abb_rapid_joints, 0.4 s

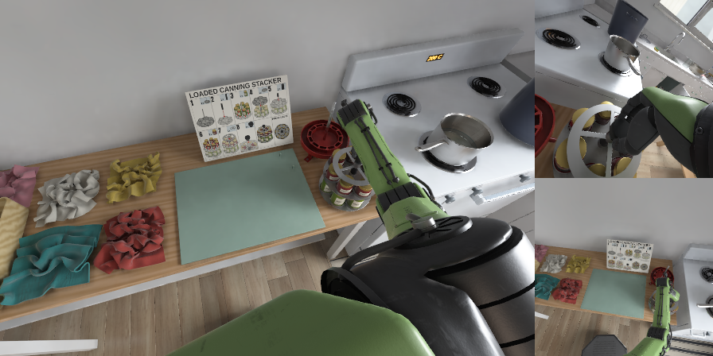R joints 20 36 69 -98 102, 446 -541 229, 7 3 -100, -44 -90 -5, 34, tips 16 21 124, 24 70 125, 7 69 125, -10 42 56. Torso joints 945. Base. Head -25 57. Camera 114 -30 886, 49 -23 -84, -42 -91 0
MoveAbsJ [19.8,36.2,69.2,-97.9,101.9], vmax, fine, tool0;
g_MoveTo 33.6;
Set_thumb [16.1,21.2,124.3];
Set_index [24.3,70.0,125.3];
Set_middle [6.5,69.5,124.7];
Set_ring [-10.0,42.5,55.9];
Set_torso [944.7];
Set_base [0.0,0.0,0.0];
Set_head [-25.0,57.1];

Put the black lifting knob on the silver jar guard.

MoveAbsJ [39.6,33.3,38.8,-104.8,129.0], vmax, fine, tool0;
g_MoveTo 19.0;
Set_thumb [16.1,38.3,120.2];
Set_index [22.8,61.0,123.3];
Set_middle [6.3,61.8,122.9];
